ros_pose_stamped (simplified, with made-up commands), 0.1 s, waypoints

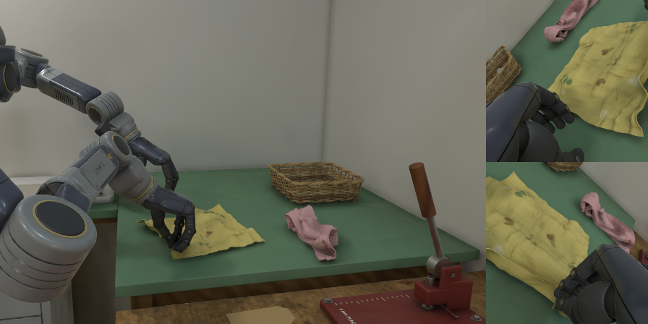R 463 49 28, 7 9 -99, 94 33 10, 0, tips 15 41 124, 22 51 126, 3 46 125, -13 47 122, -27 49 109. L 424 281 67, 5 -1 -100, -97 24 -5, 33, tips 15 -23 124, 21 -71 125, 4 -71 125, -13 -72 122, -28 -74 109. Base. Camera 441 -828 385, 17 96 -21, 98 -17 2
right_pose: {position: {x: 0.4627, y: 0.0489, z: 0.0281}, orientation: {x: 0.577, y: 0.815, z: 0.060, w: 0.002}}
right_gripper: {position: 0.0000}
right_thumb: {thumb_x: 0.0154, thumb_y: 0.0409, thumb_z: 0.1238}
right_index: {index_x: 0.0220, index_y: 0.0508, index_z: 0.1258}
right_middle: {middle_x: 0.0031, middle_y: 0.0457, middle_z: 0.1249}
right_ring: {ring_x: -0.0126, ring_y: 0.0468, ring_z: 0.1217}
right_little: {little_x: -0.0273, little_y: 0.0489, little_z: 0.1092}
left_pose: {position: {x: 0.4236, y: 0.2807, z: 0.0671}, orientation: {x: -0.615, y: 0.788, z: -0.019, w: 0.015}}
left_gripper: {position: 0.0335}
left_thumb: {thumb_x: 0.0148, thumb_y: -0.0227, thumb_z: 0.1243}
left_index: {index_x: 0.0209, index_y: -0.0709, index_z: 0.1252}
left_middle: {middle_x: 0.0040, middle_y: -0.0714, middle_z: 0.1253}
left_ring: {ring_x: -0.0126, ring_y: -0.0715, ring_z: 0.1218}
left_little: {little_x: -0.0275, little_y: -0.0740, little_z: 0.1092}
base: {forward: 0.0000, left: 0.0000, turn_left: 0.000}

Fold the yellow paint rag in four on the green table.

right_pose: {position: {x: 0.4626, y: 0.0486, z: 0.0282}, orientation: {x: 0.577, y: 0.814, z: 0.060, w: 0.003}}
right_gripper: {position: 0.0005}
right_thumb: {thumb_x: 0.0205, thumb_y: 0.0775, thumb_z: 0.1024}
right_index: {index_x: 0.0183, index_y: 0.0278, index_z: 0.1141}
right_middle: {middle_x: 0.0048, middle_y: 0.0358, middle_z: 0.1184}
right_ring: {ring_x: -0.0126, ring_y: 0.0475, ring_z: 0.1217}
right_little: {little_x: -0.0279, little_y: 0.0504, little_z: 0.1091}
left_pose: {position: {x: 0.4175, y: 0.2389, z: 0.0490}, orientation: {x: -0.664, y: 0.747, z: -0.030, w: 0.000}}
left_gripper: {position: 0.0353}
left_thumb: {thumb_x: 0.0148, thumb_y: -0.0221, thumb_z: 0.1245}
left_index: {index_x: 0.0209, index_y: -0.0710, index_z: 0.1251}
left_middle: {middle_x: 0.0041, middle_y: -0.0717, middle_z: 0.1253}
left_ring: {ring_x: -0.0126, ring_y: -0.0725, ring_z: 0.1218}
left_little: {little_x: -0.0277, little_y: -0.0743, little_z: 0.1092}
base: {forward: 0.0001, left: -0.0004, turn_left: 0.001}
